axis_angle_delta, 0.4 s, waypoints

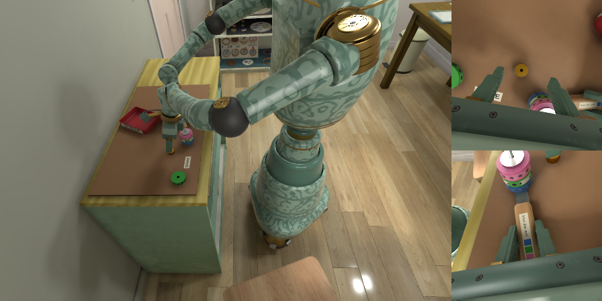R 503 -87 28, -12 69 -71, 99 17 0, 27. L 546 59 65, 24 -7 -97, -7 -100 5, 71. Base. Camera 397 739 728, -6 -67 -74, -99 15 -6

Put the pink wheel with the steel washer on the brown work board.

right position: 0.0 0.0 0.1; rotation: 0.99 -0.13 -0.02 0.2; gripper: 0.0
left position: -5.2 -3.6 2.8; rotation: -0.15 -0.80 -0.58 28.6
base: 0.0 0.0 0.0
